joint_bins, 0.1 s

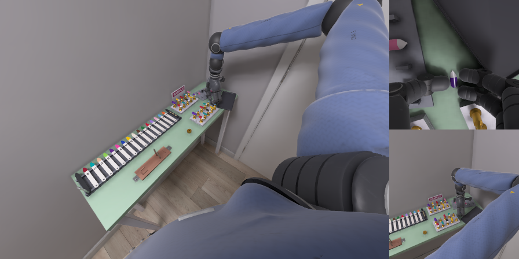R joints 116 54 -128 103 -70 10 -47, 740 -451 2, 0 0 -100, -100 -5 0, 12, tips 0 -18 158, 15 17 160, -15 17 160. Torso joints 600. Base. Camera 126 -39 571, 58 -27 -77, -42 -91 0

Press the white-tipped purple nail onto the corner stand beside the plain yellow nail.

128 128 128 128 128 128 128 5 128 128 128 128 128 128 128 128 128 128 128 128 128
